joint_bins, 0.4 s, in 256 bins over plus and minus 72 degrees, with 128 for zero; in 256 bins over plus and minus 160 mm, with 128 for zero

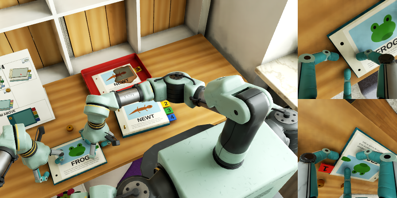R joints 74 -16 -86 74 -138 100 149, 409 237 10, 0 18 -98, 1 98 18, 46, tips 0 -31 133, 26 16 132, -26 15 132. L joints 86 75 -101 105 -109 84 -87, 412 409 7, 0 -19 -98, -1 -98 19, 46, tips 0 31 133, 27 -15 132, -27 -15 133. Torso joints 279. Base. Camera -170 299 977, 56 -28 -78, -45 -89 0

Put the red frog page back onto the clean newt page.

128 124 128 123 128 127 127 82 128 128 128 128 128 128 128 128 128 128 127 128 131 127 128 132 83 128 128 128 128 128 128 128 128 128 128 128 128 128
